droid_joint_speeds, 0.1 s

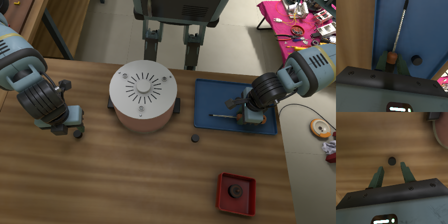R joints 101 51 -93 95 -98 79 -145, 514 -300 62, 0 1 -100, -17 99 1, 46. L joints 107 54 -113 117 74 -68 156, 404 259 21, 0 1 -100, -100 1 0, 26. Torso joints 445. Base. Camera 718 -32 730, -40 4 -92, -7 100 7

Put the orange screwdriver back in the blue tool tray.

[0.00, 0.00, 0.00, 0.00, 0.00, 0.00, 0.00, 0.58, 0.00, 0.00, 0.00, 0.00, 0.00, 0.00, 0.00, 0.89, 0.000, 0.000, 0.000, 0.00]
